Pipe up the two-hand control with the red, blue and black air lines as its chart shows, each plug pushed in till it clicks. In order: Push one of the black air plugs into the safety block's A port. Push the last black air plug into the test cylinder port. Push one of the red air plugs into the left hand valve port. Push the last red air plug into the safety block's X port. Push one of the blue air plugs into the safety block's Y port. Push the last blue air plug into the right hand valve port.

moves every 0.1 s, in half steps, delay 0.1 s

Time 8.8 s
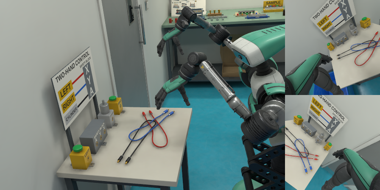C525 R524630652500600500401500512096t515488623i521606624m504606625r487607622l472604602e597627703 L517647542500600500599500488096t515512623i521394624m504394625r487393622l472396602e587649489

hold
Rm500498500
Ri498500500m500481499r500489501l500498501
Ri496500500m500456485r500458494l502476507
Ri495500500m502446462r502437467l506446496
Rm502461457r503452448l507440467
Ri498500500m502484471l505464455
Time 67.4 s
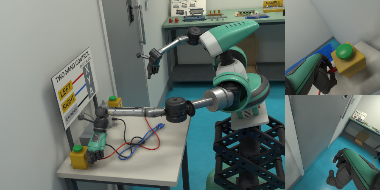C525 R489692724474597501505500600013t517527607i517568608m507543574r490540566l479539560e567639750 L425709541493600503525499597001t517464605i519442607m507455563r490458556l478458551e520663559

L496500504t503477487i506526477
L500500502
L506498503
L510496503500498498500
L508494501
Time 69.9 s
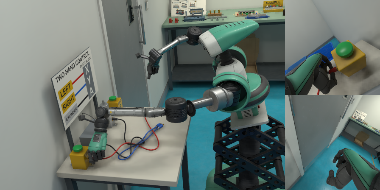C525 R488692724474597501505500600013t517527607i517568608m507543574r490540566l479539560e567638750 L425710542494600502524499597002t517465606i519443607m507455563r490458556l478458551e520662558

L490498499500504500500
L490498501
hold
L492500501500502500500t506476486
hold
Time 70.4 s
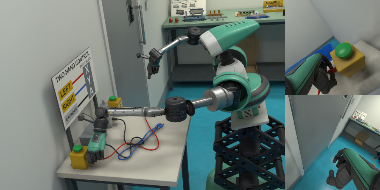C525 R489692724474597501505501600013t517527607i517568608m507543574r490540566l479539560e567638750 L425710542494600502526499597001t516465606i519443607m507455563r490458556l478458551e520663560

hold
hold
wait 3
L496500504
L502500502
L512496497500502500500
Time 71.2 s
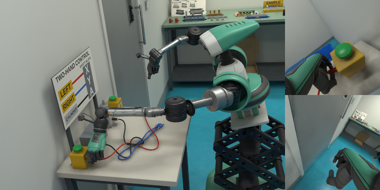C525 R489692724474597501505501600013t517527607i517568608m507543574r490540566l479539560e567638750 L425710542493600502526499597001t516465605i519443607m507455563r490458556l478458551e520663559

L527492493
L548482486
L565474481500502500500
L575468479i506524480
L575468479500504500500
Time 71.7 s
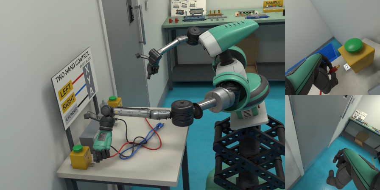C525 R488692724474597501505501600013t517527607i517568608m507543574r490540566l479539560e567638750 L434707540493600502527500596002t520465606i519443606m507455563r490458556l478458551e528661546

L556476484
L535484490
L519492496
hold
hold
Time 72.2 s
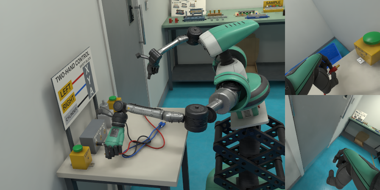C525 R488692724474597501505501600013t517527607i517568608m507543574r490540566l479539560e567638750 L447702537493600502529500596002t521465606i519443606m507455563r490458556l478458551e539661535

hold
L488502503500498498500e491492511
L473504507e473488525
L450510514500496498500
L436518517500492496500
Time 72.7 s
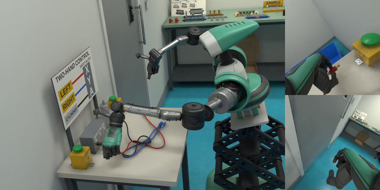C525 R488692724474597501505500600013t517527607i517568608m507543574r490540566l479539560e567639750 L443702537494600503527499596002t521465606i519443606m507455563r490458556l478458551e536660538

L438526517
L448530514498496500500
L467524508
L483514504
L494506501
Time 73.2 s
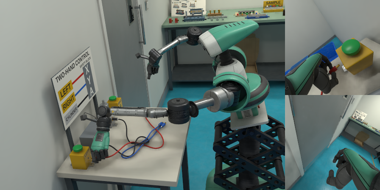C525 R488692724474597501505500600013t517527607i517568608m507543574r490540566l479539560e567639750 L429709541496600502523499597002t521465606i519443606m507455563r490458556l478458551e523662554

hold
hold
Lt500475485
hold
hold
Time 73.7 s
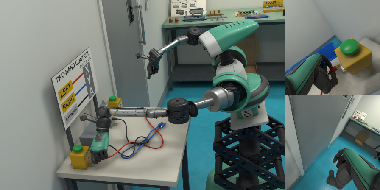C525 R488692724474597501505501600013t517527607i517568608m507543574r490540566l479539560e567639750 L429709541495600502523499597002t520465606i519443606m507455563r490458556l478458551e522662555

L500498500502506500500
L500498500504510502500
L500498500504512502500
L500498500502512502500
hold
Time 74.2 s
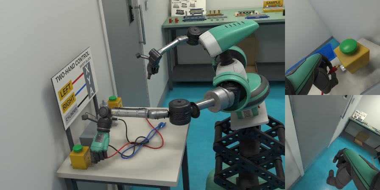C525 R488692724474597501505501600013t517527607i517568608m507543574r490540566l479539560e567639750 L429709541494600504530498595002t520465606i519443606m507455563r490458556l478458551e524662552

hold
hold
L496498500500502500500
L494498499
L490500501
L488500503500502500500
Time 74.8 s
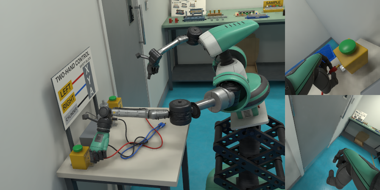C525 R488692724474597501505501600013t517527607i517568608m507543574r490540566l479539560e567639750 L428709541494600504532498595002t520465606i519443606m507455563r490458556l478458551e524662552

L488500503
L490498503
L490498503
L490500503500498500500
L492500501500496500500
